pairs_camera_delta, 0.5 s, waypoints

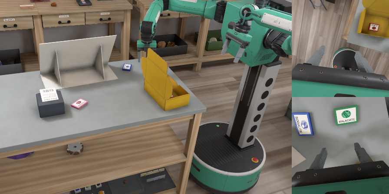R 1 -224 1888, -3 82 58, 100 -1 7, 73. L 389 -191 1450, -30 86 42, -46 -52 72, 80. Base. Camera 1823, 7 -83 -56

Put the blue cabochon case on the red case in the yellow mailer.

R: position x=-115 y=-11 z=+65 rotation rx=+8.8 ry=+7.3 rz=+7.1 | L: position x=+0 y=+0 z=+0
